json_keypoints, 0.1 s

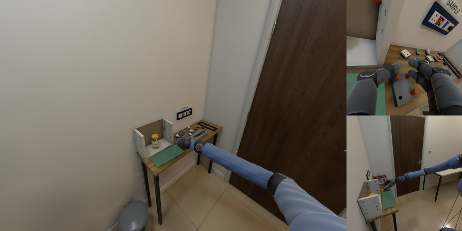R 976 -335 95, 87 -14 -47, 6 -93 37, 19, tips 0 -22 177, 15 19 178, -15 20 178. Base. Camera 145 -32 734, 87 -25 -42, -27 -96 0
{"arm": {"points": [871.1, -318.8, 152.0, 974.4, -317.0, 88.0, 976.7, -353.2, 102.7], "thumb": [0.0, -21.7, 176.6], "index": [15.2, 19.4, 178.1], "middle": [-15.2, 20.4, 178.3]}, "base": [0.0, 0.0, 0.000]}

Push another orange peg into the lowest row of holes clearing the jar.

{"arm": {"points": [872.5, -317.8, 152.2, 975.9, -315.9, 88.1, 978.2, -352.5, 102.9], "thumb": [0.0, -22.1, 176.8], "index": [15.2, 19.8, 178.2], "middle": [-15.2, 20.7, 177.9]}, "base": [0.0, 0.0, 0.001]}
